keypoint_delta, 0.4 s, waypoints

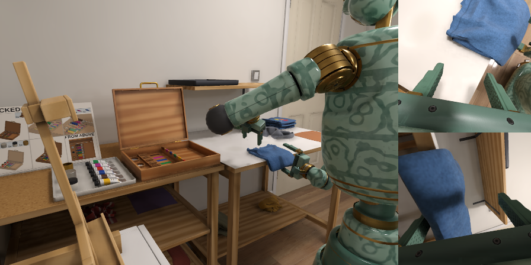R 405 383 1120, -52 -21 83, 10 -98 -19, 110. L 243 286 1086, 16 86 49, 71 25 -66, 70. Base. Camera 397, 0 23 97, 100 0 0

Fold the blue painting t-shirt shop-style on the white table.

R498497503504511494495517510 L500500500 B500500500
